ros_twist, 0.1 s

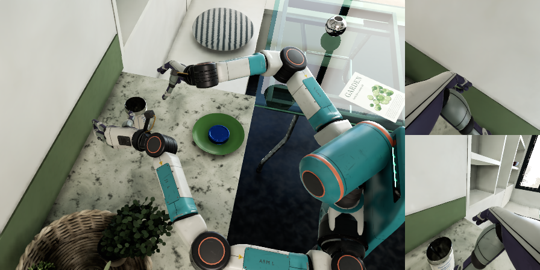R 686 -319 223, 57 15 -81, 38 -92 10, 93, tips 15 -10 122, 24 104 119, 6 105 123, -9 31 78, -18 32 70. L 783 -103 250, 51 -79 -34, -84 -54 0, 93, tips 15 10 122, 22 -103 119, 5 -104 123, -12 -106 120, -28 -101 98. Camera 358 608 1210, 12 -60 -80, -97 -23 3

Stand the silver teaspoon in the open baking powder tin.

finished: true
